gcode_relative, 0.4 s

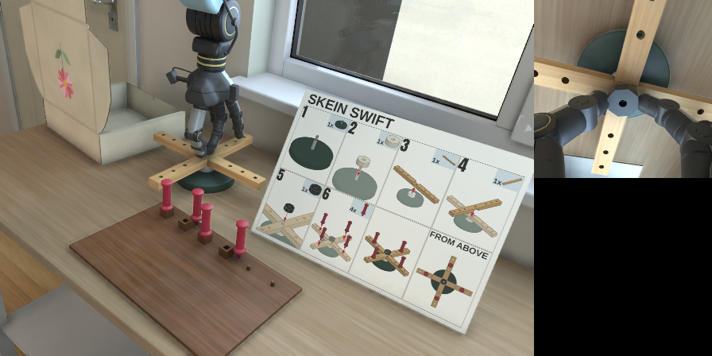R 734 230 89, 0 0 -100, 84 55 0, 28, tips 0 -27 175, 30 102 173, 0 25 177, -30 100 174. Camera 295 -597 560, 52 69 -50, 83 -54 11

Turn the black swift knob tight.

G91 G1 X-0.2 Y0.7 Z-0.1 A0.3 B-0.1 C-44.8 S13.0
M100 (thumb) 0.0 -1.8 1.0
M100 (index) 0.0 -4.0 3.0
M100 (middle) 0.0 1.2 1.2
M100 (ring) 0.0 -4.1 1.8
